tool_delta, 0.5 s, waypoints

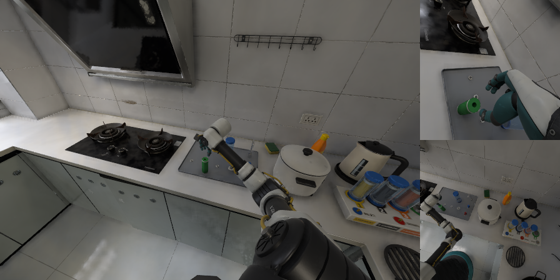R -9 514 617, 0 100 1, -48 0 88, 43, tips 15 18 124, 24 76 126, 6 76 125, -10 40 66, -21 39 59. Base. Head -45 34. Camera 1465, 1 58 81, 100 -2 0

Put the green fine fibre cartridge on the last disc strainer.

R511488521500500501499t500500500i500500500m500500500l500500499 B500500500 E500500
